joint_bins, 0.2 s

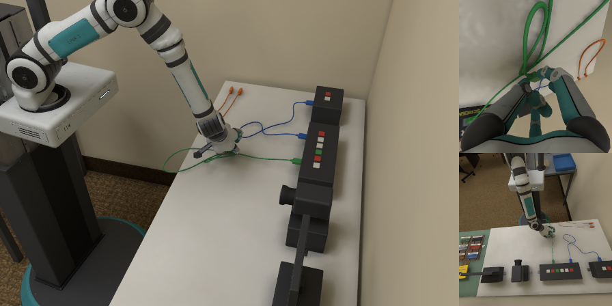R joints -18 51 107 -104 -35 38, 523 297 49, -1 59 -81, -1 81 59, 48, tips 0 28 100, 16 -5 148, 20 28 147, -20 28 147, -18 -6 149. Torso joints 757. Base. Camera 950 -763 1012, -28 70 -66, 93 37 0

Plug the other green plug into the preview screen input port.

119 130 126 134 131 130 78 128 128 128 128 128 128 128 128 128 128 128 128 128 128 128 128 128 128 128
